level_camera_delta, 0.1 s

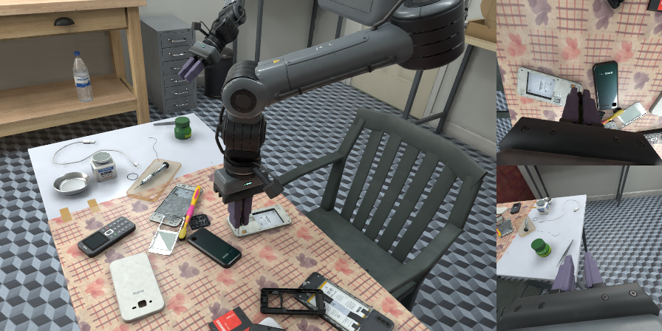R -177 458 1179, -58 57 -58, -71 0 71, 22. L 9 529 586, 0 100 0, -87 0 -50, 10. Base. Camera 579, 3 56 83, 100 -5 0

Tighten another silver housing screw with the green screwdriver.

R501500500500500500500 L502504501500559500490
